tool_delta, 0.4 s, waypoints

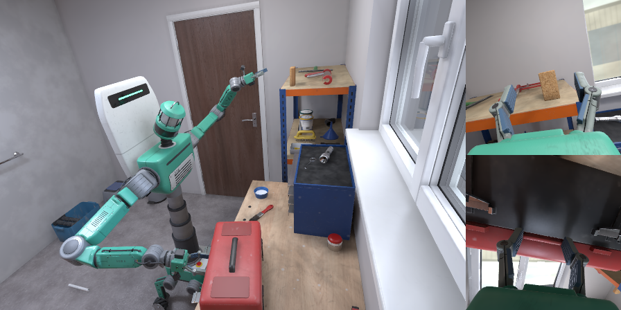R -200 822 730, 98 20 -9, 9 0 100, 67. L 176 237 1674, 89 -34 -29, -30 2 -95, 95. Base. Camera 950, -5 43 90, 99 11 0

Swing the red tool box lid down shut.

R500500500500500501528 L500499500 B500500500
